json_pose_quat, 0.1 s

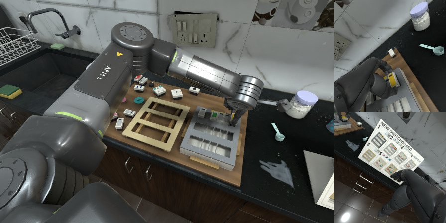R 308 -465 225, 0 0 -100, 97 24 0, 96, tips 15 -12 123, 21 106 124, 4 106 125, -13 107 122, -28 104 102. L 551 108 82, 1 0 -100, -96 -26 -1, 42, tips 15 -17 125, 23 -74 126, 6 -74 125, -10 -43 56, -22 -42 51. Base. Head 38 44. Camera 69 48 543, 54 44 -71, 61 -79 -2
{"right": {"position": [0.308, -0.465, 0.225], "rotation": [0.000, -0.616, -0.788, -0.001], "gripper": 0.096, "thumb": [0.015, -0.012, 0.123], "index": [0.021, 0.106, 0.124], "middle": [0.004, 0.106, 0.125], "ring": [-0.013, 0.107, 0.122], "little": [-0.028, 0.104, 0.102]}, "left": {"position": [0.551, 0.108, 0.082], "rotation": [0.003, -0.794, 0.607, -0.001], "gripper": 0.042, "thumb": [0.015, -0.017, 0.125], "index": [0.023, -0.074, 0.126], "middle": [0.006, -0.074, 0.125], "ring": [-0.010, -0.043, 0.056], "little": [-0.022, -0.042, 0.051]}, "base": [0.000, 0.000, 0.000], "head": [0.662, 0.775]}

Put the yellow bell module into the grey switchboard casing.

{"left": {"position": [0.551, 0.109, 0.077], "gripper": 0.027, "thumb": [0.018, -0.051, 0.115], "index": [0.022, -0.057, 0.122], "middle": [0.005, -0.057, 0.120], "ring": [-0.010, -0.044, 0.055]}, "head": [0.661, 0.775]}
